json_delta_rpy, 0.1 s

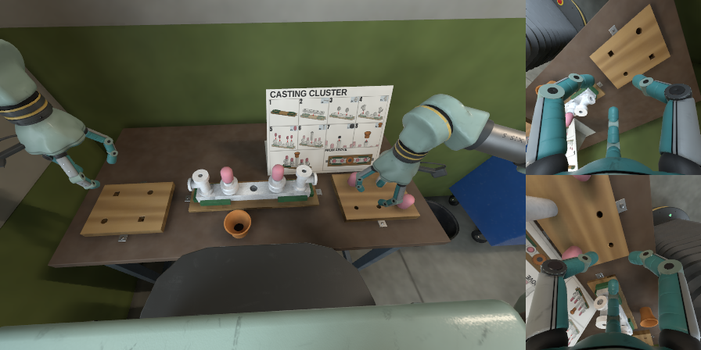R 385 -331 140, 0 1 -100, -67 74 0, 52, tips 0 -34 147, 29 17 147, -29 17 147. L 400 370 254, 0 0 -100, 11 99 0, 63, tips 0 40 146, 34 -19 146, -34 -20 146. Base. Head -3 53. Camera 99 -3 612, 60 -3 -80, -5 -100 0

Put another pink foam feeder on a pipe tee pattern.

{"right": {"position": {"x": 1.5, "y": -23.3, "z": -5.7}, "grip": 0.37}}
